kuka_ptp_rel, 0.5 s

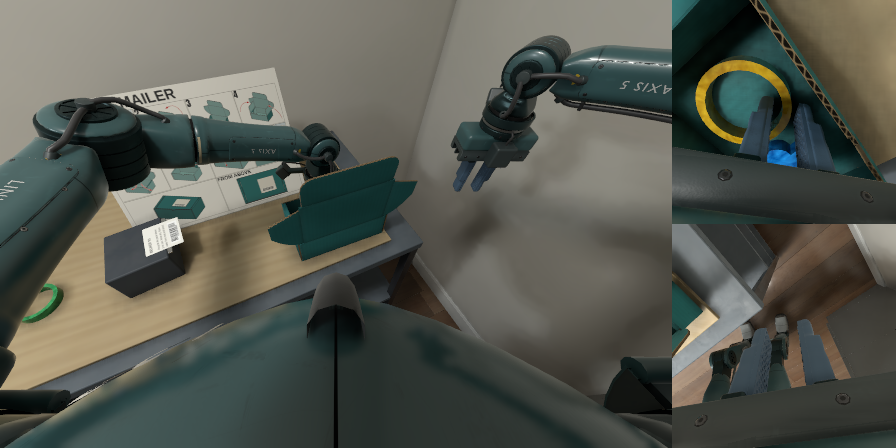R joints 107 52 -110 100 -81 81 46, 474 -260 167, 1 1 -100, 1 -100 -1, 26. L joints 86 12 -108 74 -89 70 126, 502 30 28, 0 0 -100, 89 -45 0, 21. Torso joints 459. Base. Head 0 52. Camera 105 0 510, 62 0 -79, 0 -100 0

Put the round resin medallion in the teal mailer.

R: PTP_REL {A1 0.18, A2 0.04, A3 0.08, A4 0.03, A5 0.13, A6 0.20, A7 -0.01}
L: PTP_REL {A1 5.15, A2 1.35, A3 0.92, A4 3.26, A5 3.56, A6 3.00, A7 0.63}
SET_torso({t1 -1.7})
